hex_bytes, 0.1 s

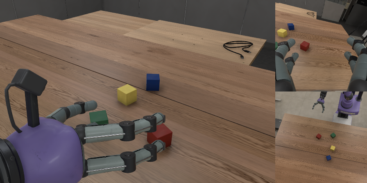R -24 215 261, 64 25 73, 77 -25 -58, 111, tips 18 -63 147, 18 64 147, -18 64 147, -18 -63 147. Camera 480, 1 52 85, 100 -1 0

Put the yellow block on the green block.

8117628FA8037638403D280081280C8007CC80C8007CC80C80084180C
